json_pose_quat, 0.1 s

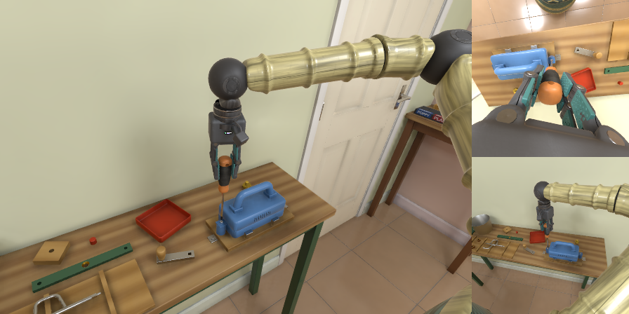R 660 -157 1107, 1 -2 -100, 45 89 -1, 32. Base. Camera 191 196 1514, 65 -54 -53, -60 -80 7
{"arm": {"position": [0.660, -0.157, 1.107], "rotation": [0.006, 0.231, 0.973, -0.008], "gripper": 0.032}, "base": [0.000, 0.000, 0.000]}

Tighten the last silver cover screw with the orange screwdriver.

{"arm": {"position": [0.659, -0.158, 1.107], "rotation": [0.006, 0.229, 0.973, -0.008], "gripper": 0.023}}
